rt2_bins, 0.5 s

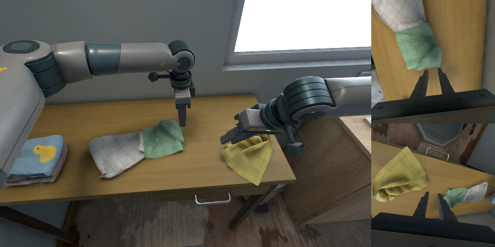R 458 -172 958, 30 36 -88, -15 93 33, 28. L 603 -32 904, -2 -1 -100, 100 4 -2, 32. Base. Head -5 49. Camera 133 -9 1423, 65 -5 -75, -8 -100 0

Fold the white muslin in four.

0 128 126 128 130 128 129 199 128 127 127 129 128 124 192 128 128 128 128 128
